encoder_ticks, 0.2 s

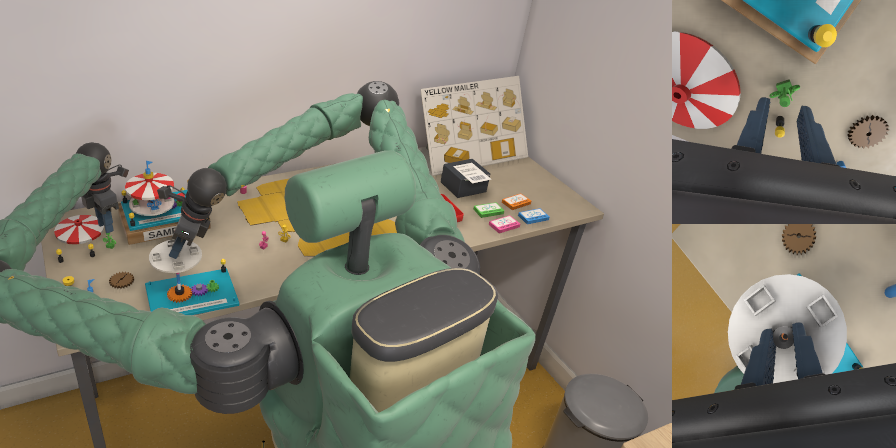R joints 107 24 -101 123 -98 61 50, 605 136 161, 25 34 -91, 80 -59 0, 20. L joints 87 39 -87 84 88 -91 -36, 904 223 79, 0 -1 -100, -99 -16 0, 30. Torso joints 537. Camera -625 568 1155, 65 -49 -58, -56 -83 6
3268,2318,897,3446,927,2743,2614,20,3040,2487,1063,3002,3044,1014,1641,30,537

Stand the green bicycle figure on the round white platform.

3264,2318,894,3446,920,2741,2617,1,3040,2487,1063,3002,3044,1014,1641,30,537
